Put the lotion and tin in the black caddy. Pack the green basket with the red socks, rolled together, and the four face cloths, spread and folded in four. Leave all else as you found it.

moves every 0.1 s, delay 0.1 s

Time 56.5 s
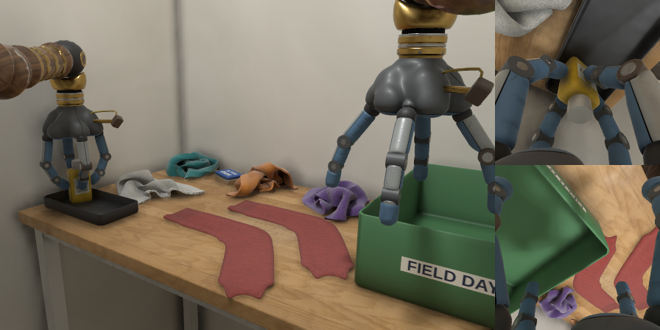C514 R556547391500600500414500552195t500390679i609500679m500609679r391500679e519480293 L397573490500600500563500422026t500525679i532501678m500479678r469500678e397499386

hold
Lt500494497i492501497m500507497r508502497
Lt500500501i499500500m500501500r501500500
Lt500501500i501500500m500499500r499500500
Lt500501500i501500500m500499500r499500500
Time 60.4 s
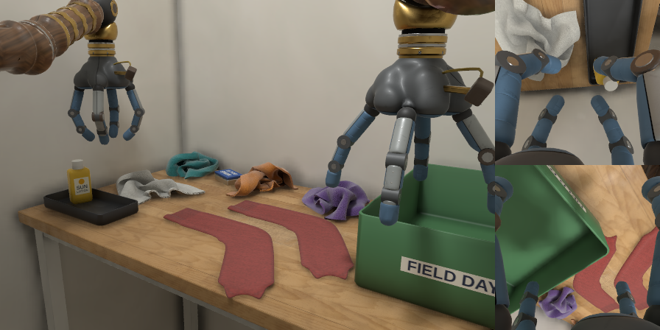C514 R556547391500600500414500552195t500390679i609500679m500609679r391500679e519480293 L416545496500600500507500400064t500542679i542500679m500458679r457500679e398499396

hold
hold
R497499499 B501499500
R494499499 B503497500
R492499498 B505495500
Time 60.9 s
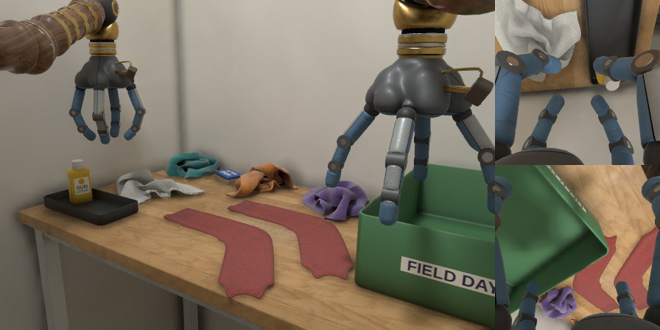C514 R556547391500600500414500552195t500390679i609500679m500609679r391500679e519480293 L416545496500600500507500400064t500542679i542500679m500458679r457500679e398499396

R491499497 B507493500
R490499497 B507493500
R490499498 B506494500
R492499499 B505495500
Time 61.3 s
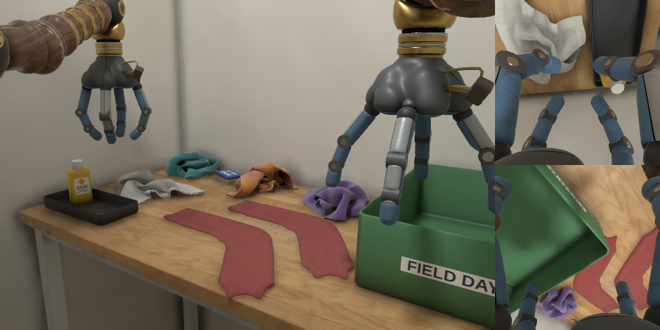C514 R556547391500600500414500552195t500390679i609500679m500609679r391500679e521481293 L420545497500600500507500400064t500542679i542500679m500458679r457500679e402499397

R495498499
R497498499
R496498499 B500500500
R496499499 B501499500
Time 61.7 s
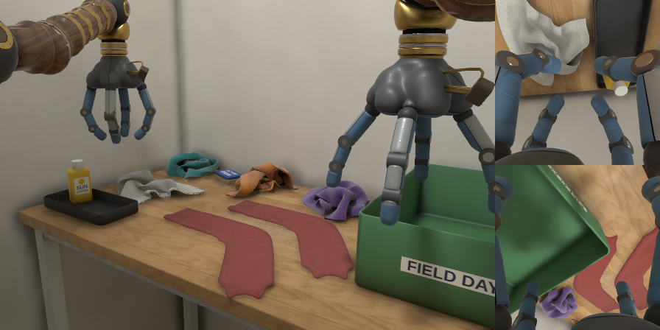C514 R556547391500600500414500552195t500390679i609500679m500609679r391500679e522481293 L422545498500600500507500400064t500542679i542500679m500458679r457500679e403499398

R497500499 B502498500
R496500499 B503497500
R494500499 B504496500
R493499498 B505495500
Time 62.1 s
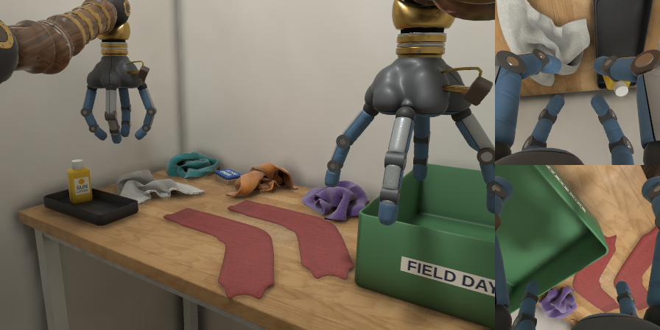C514 R556547391500600500414500552195t500390679i609500679m500609679r391500679e523481292 L423545498500600500507500400064t500542679i542500679m500458679r457500679e405499398

R492498498 B505495500
R491499498 B505495500
R491499498 B505495500
R490499497 B506494500
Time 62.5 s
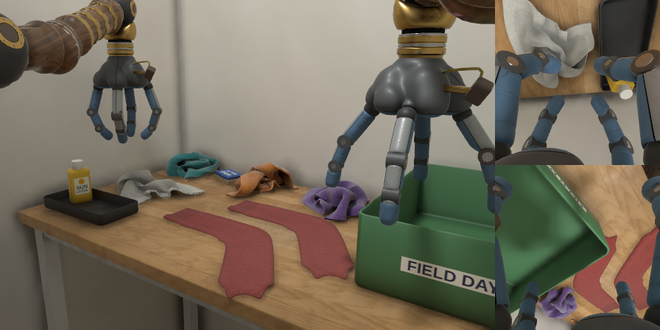C514 R556547391500600500414500552195t500390679i609500679m500609679r391500679e524482292 L426545499500600500507500400064t500542679i542500679m500458679r457500679e408499399

R490499497 B506494500
R490499498 B507494500
R489499498 B507493500
R489499498 B507492500
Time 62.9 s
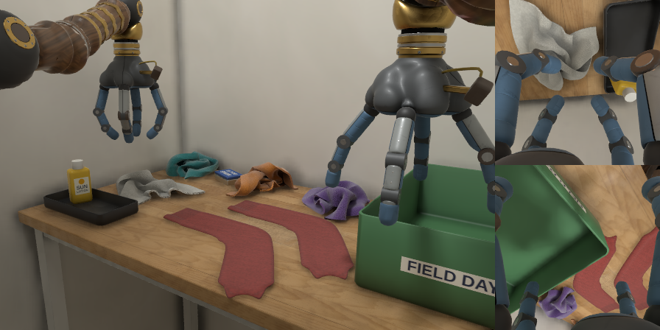C514 R556547391500600500414500552195t500390679i609500679m500609679r391500679e526482291 L430545500500600500507500400064t500542679i542500679m500458679r457500679e411499400

R489499497 B507493500
R489499496 B507493500
R488499497 B507493500
R488499497 B508492501
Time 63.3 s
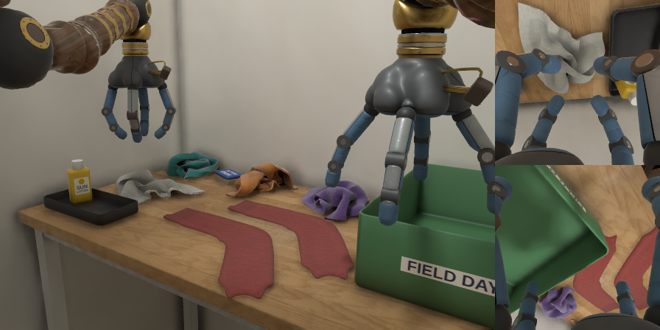C514 R556547391500600500414500552195t500390679i609500679m500609679r391500679e529483290 L434545501500600500507500400064t500542679i542500679m500458679r457500679e416499401

R489499497 B508492500
R489499498 B507493500
R489499497 B507493500
R489499497 B507493500
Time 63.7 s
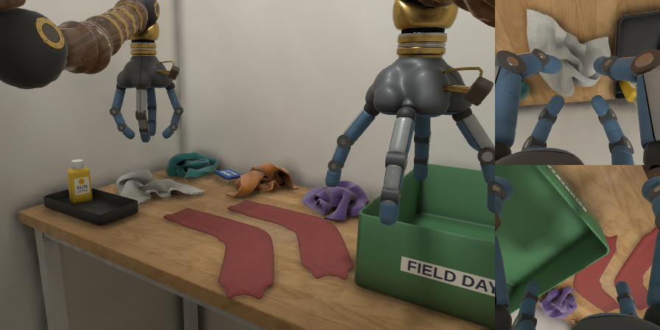C514 R556547391500600500414500552195t500390679i609500679m500609679r391500679e531483290 L439545502500600500507500400064t500542679i542500679m500458679r457500679e420499402

R490499497 L498499499 B506494500
R490499498 B506494500
R491499498e495503500 B506494500
R492499498 B505495500
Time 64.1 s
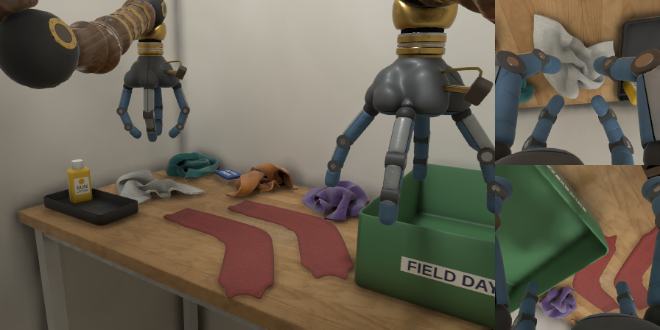C514 R556547391500600500414500552195t500390679i609500679m500609679r391500679e534483289 L443545503500600500507500400064t500542679i542500679m500458679r457500679e424499403

R492499498 B505495500
R492499498 B505496500
R494500498 B504496500
R495499499e504498499 B503497500
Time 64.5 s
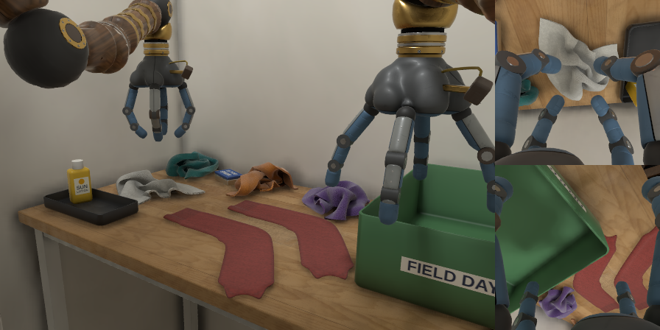C514 R556547391500600500414500552195t500390679i609500679m500609679r391500679e535484289 L446545503500600500507500400064t500542679i542500679m500458679r457500679e427499404

R495499499e505497499 B502497500
R496499499e503498500 B502498500
R497499499
R497499499
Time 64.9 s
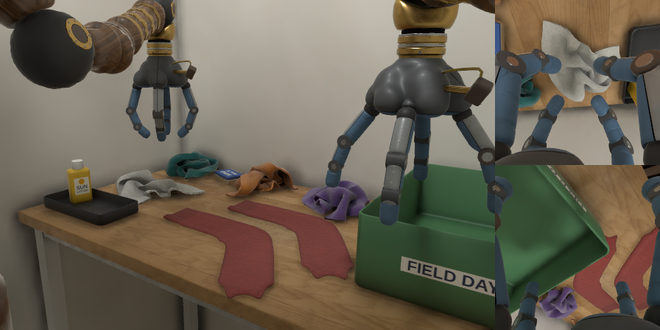C514 R556547391500600500414500552195t500390679i609500679m500609679r391500679e538483289 L448545504500600500507500400064t500542679i542500679m500458679r457500679e429499404

hold
hold
hold
hold
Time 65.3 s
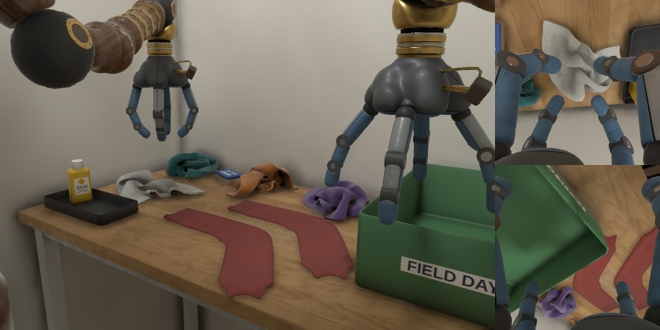C514 R556547391500600500414500552195t500390679i609500679m500609679r391500679e538483289 L447545504500600500507500400064t500542679i542500679m500458679r457500679e429499404

hold
hold
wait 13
L501500501500503500500t500505500i505500500m500495500r495500500
L505501503500506500500
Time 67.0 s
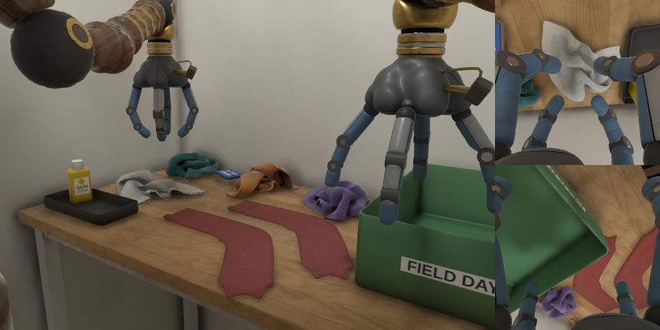C514 R556547391500600500414500552195t500390679i609500679m500609679r391500679e538483289 L448545504500600500506500400065t500542679i542500679m500458679r457500679e429499404

L508502506500508500500
L511503507500511500500
L513503509500513499500
L515503510500515499500
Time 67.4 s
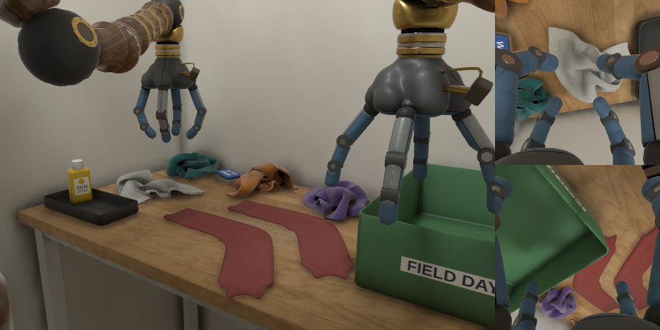C514 R556547391500600500414500552195t500390679i609500679m500609679r391500679e538483289 L452546507499600500491500400074t500547679i547500679m500453679r453500679e430498407

L515503510501515500500
L515503509501515500500
L515504509500515499500
L515504510500515499500
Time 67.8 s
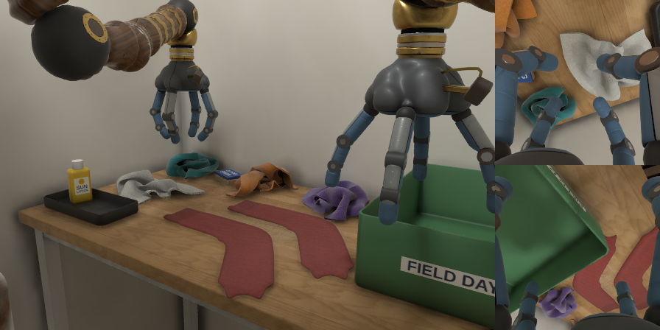C514 R556547391500600500414500552195t500390679i609500679m500609679r391500679e538483289 L460548511499600500468499405074t500547679i547500679m500453679r453500679e432496412

L515503510501515499500
L515503509501515499500
L515503509501515499500
L514503510500515500500e510492511
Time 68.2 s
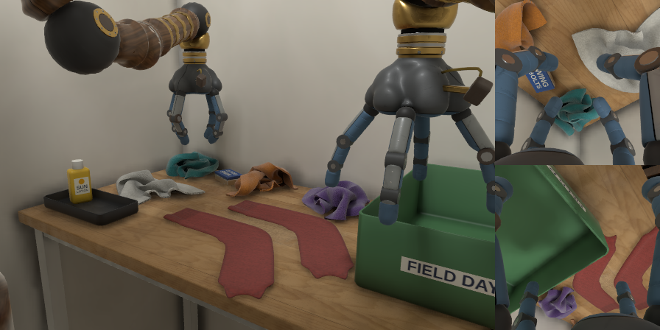C514 R556547391500600500414500552195t500390679i609500679m500609679r391500679e538483289 L467550516500600500446500416074t500547679i547500679m500453679r453500679e435494417

L515503510500515500500e510491512
L516503509501514499500e507492511
L513503508501513499500e506493510
L511502508501512499500
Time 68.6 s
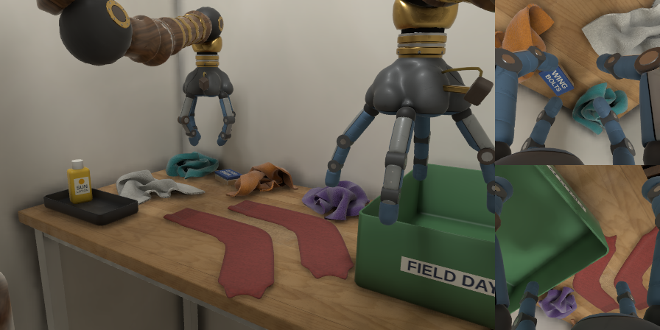C514 R556547391500600500414500552195t500390679i609500679m500609679r391500679e538483289 L474552521499600500429499430074t500547679i547500679m500453679r452500679e438491423

L508501506500509499500
L506501504500507500500
hold
hold
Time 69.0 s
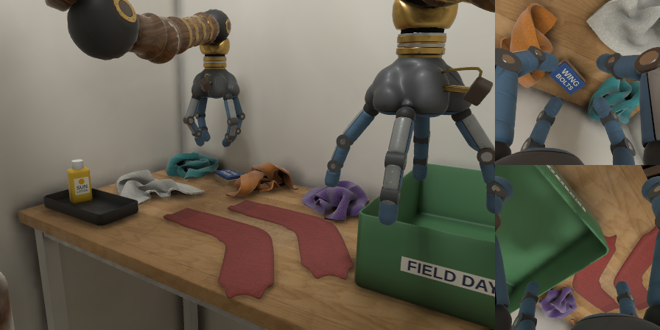C514 R556547391500600500414500552195t500390679i609500679m500609679r391500679e538483289 L478553523499600499420499440074t500547679i547500679m500453679r452500679e440489426

L499499499
hold
Lt500501500i501500500m500499500
Lt500509502i513500503m500491502r487500503
Lt500525505i546500504m500471505r454500504
